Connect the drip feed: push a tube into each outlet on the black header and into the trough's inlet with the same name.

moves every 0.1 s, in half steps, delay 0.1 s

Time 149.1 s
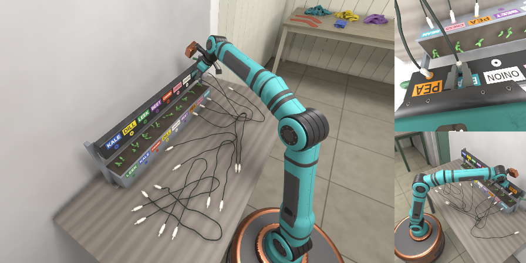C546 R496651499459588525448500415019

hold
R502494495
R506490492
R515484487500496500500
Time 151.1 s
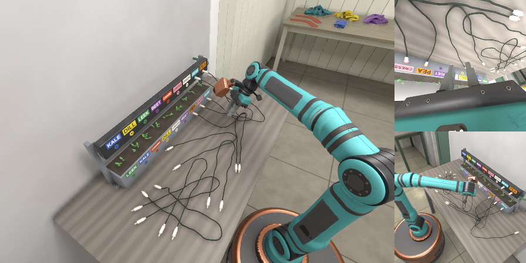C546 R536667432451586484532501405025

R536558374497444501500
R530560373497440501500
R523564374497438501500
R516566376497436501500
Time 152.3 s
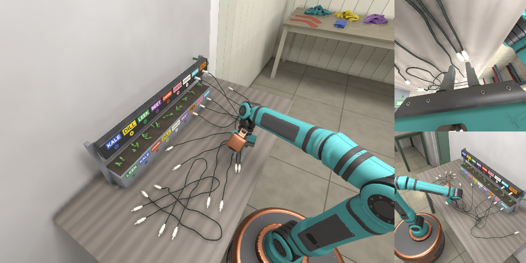C546 R543697390480584449593500463025

hold
hold
R499506497500496500485
R496516498500490500500
R496528500500486500500
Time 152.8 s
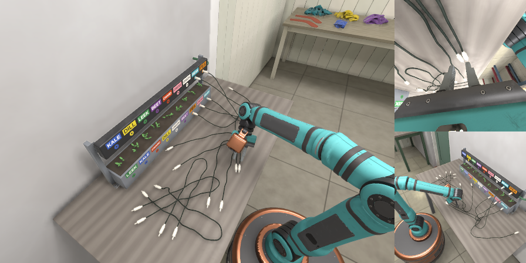C546 R543697390480584449593500464010

R496536500500484500500
R496538498500486500500
R496534498501490498500
R498524499501494498500
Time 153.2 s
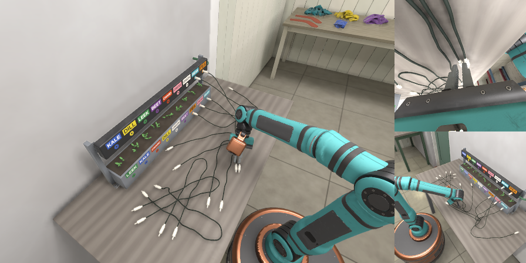C546 R542704390485584447596500473010

R501516498500498500540
R501508498500500500540
R500506496500500500540
R500504496500500500534
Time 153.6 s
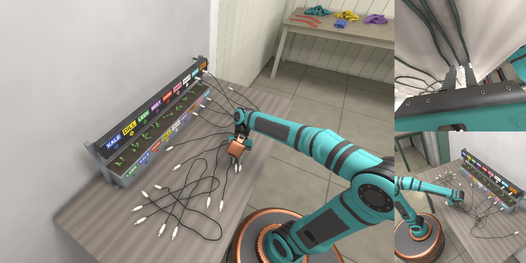C546 R542706390486584447597500474030

hold
hold
hold
R508506492
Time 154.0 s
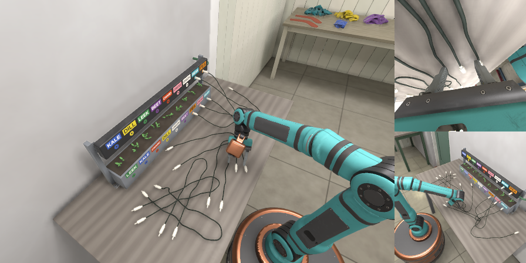C546 R542706391486584447597500475064

R513504490
R513500490
R506492492502502501483
R501476494502508501500
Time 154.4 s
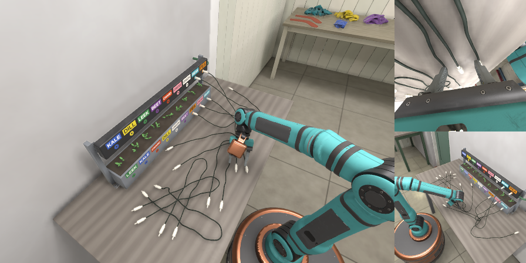C546 R544706390486584447597500474064

R497462497500512500469
R495456498500516500500
R494462499500516500500
R496472500500512500500
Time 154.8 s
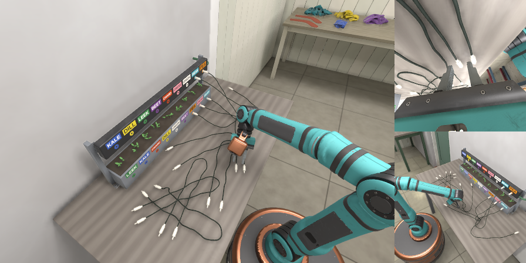C546 R544700390483584448595500469032

R498484499500508500500
hold
R499498497500502500497
hold
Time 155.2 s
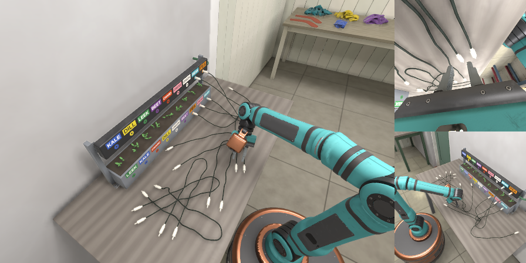C546 R543697390480584449593500463032

R499500497
hold
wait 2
R499506493497500501500
R496514489494500504500
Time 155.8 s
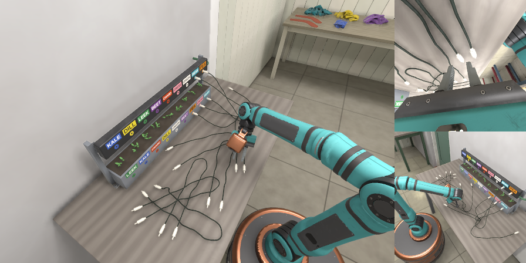C546 R543697390480584449593500462029

R494526484486500507500
R494534480482500507500
R492540479482500507500
R492538479484500506500
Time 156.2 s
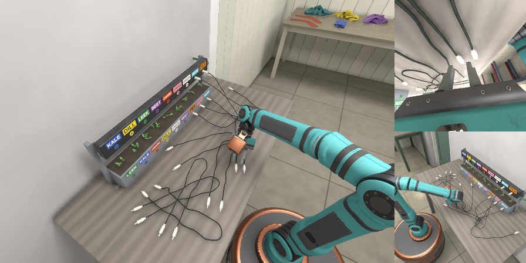C546 R542702387477578442593500462029

R494526484
R498516490
hold
R499502497
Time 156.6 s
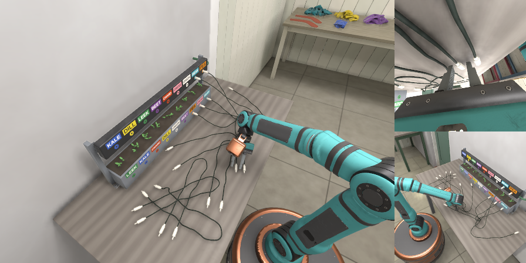C546 R541706385475574438593500462029

R499500497
R499500497500500500471
hold
hold
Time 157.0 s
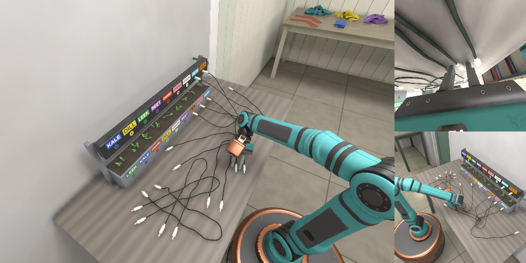C546 R541706385475574438593500462012

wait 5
R499502497
hold
hold
R499490497502506501500
R498478499500512500500
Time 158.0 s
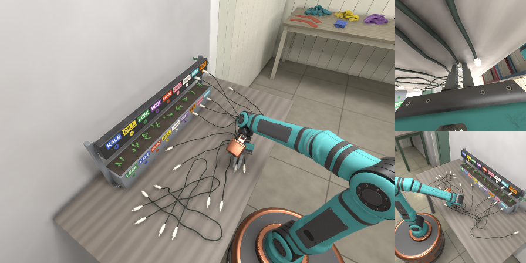C546 R541706385475574438593500462011

R490456507500522500500
R480440520497534501500
R459436543497550503500
R442444566496562505500
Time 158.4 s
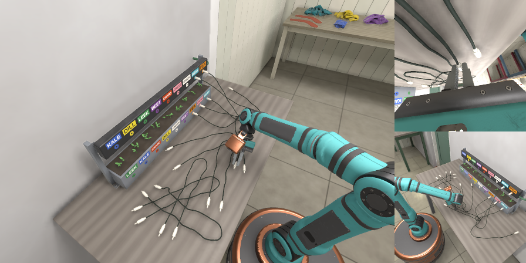C546 R540700387468574441587500452011

R423458589495570507500
R414470604497574507500
R410480613497576507500
R411488618500578504500
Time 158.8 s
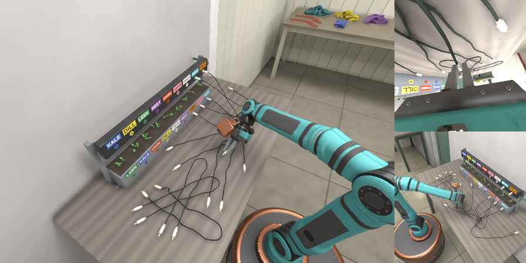C546 R525691404442571459557499418011

R412494620501580503500
R412500619504580502500
R414506619503580499500
R419514619504578495500
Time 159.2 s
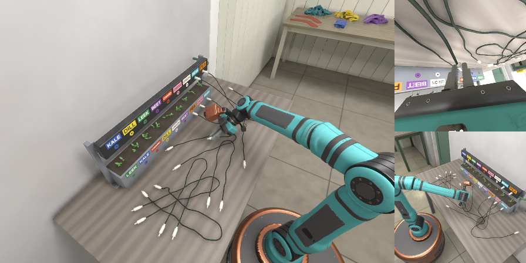C546 R510690425429570491512499401011

R422520616502576495500
R424522606503572493500
R429524591501562494500
R434524574500550496500
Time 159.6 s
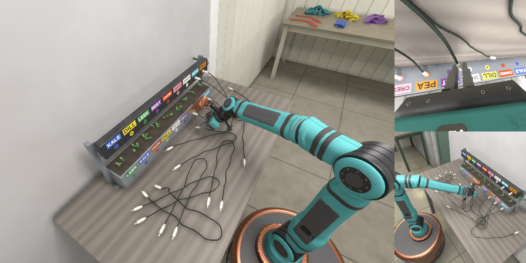C546 R496694446435573523466499406011

R446520553501534498500
R457516533503520499500
R472508518503510499500
R483504508
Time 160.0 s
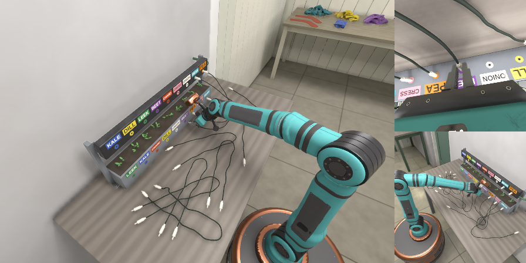C546 R486697455442574535448500415011

R492500503
hold
hold
hold
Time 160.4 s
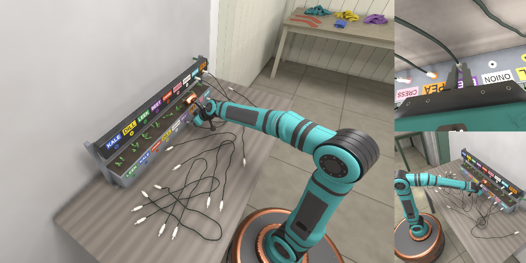C546 R485698456443574536447500415011

R496500498500504500500
R493502501500506500500
R489500504
R489500506
